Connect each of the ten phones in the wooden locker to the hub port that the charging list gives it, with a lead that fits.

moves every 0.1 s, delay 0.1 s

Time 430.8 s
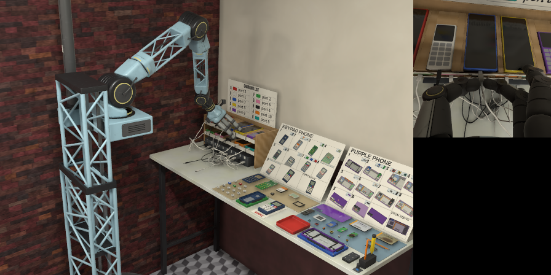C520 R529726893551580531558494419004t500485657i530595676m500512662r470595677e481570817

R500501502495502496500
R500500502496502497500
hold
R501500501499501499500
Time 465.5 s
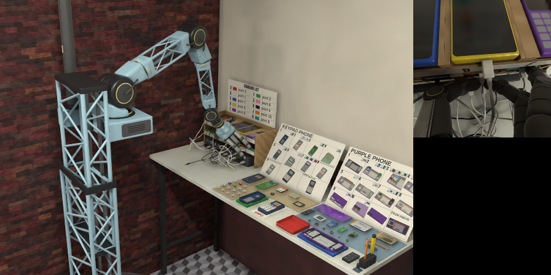C520 R543745877555580525547495412005t500484658i530599674m500513659r470599675e481582826

R491498492t500498500i500523485m500502501r500520487
R490490491t500494500m500507501r500518487
R490482491500499500500t500492500i500511491m500509501r500512490
R492472492500497500500t500491500m500509500r500507494
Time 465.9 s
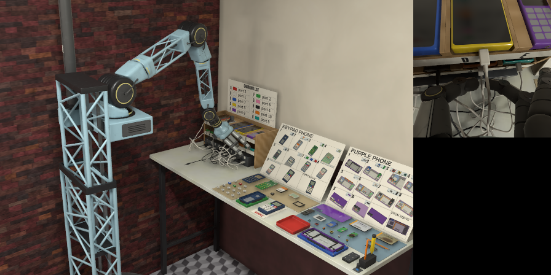C520 R540743874555580525548495412013t500481658i530621660m500517660r470620661e481580824

R493467493500494500500m500506500
R496463495500493501500
R497464495500493501500
R498475497
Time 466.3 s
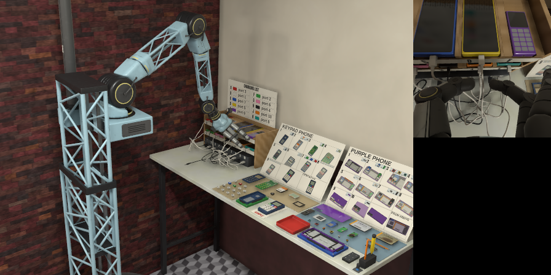C520 R537730872553580530554495416027t500474658i530625657m500524660r470624657e480568817

R499490499500498500500
hold
hold
hold
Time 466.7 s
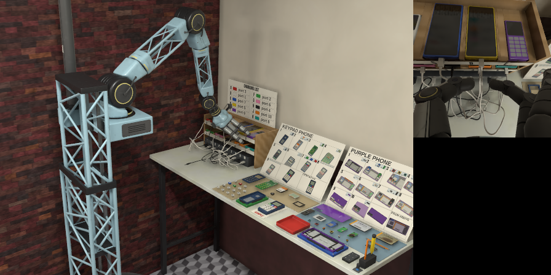C520 R537726872552580531557495418028t500473658i530625657m500525660r470624657e479563813

hold
R490493493494492497500t500504500m500498500
R480486485487483494500t500507500m500495500
R470479480481474491500t500506500m500495500
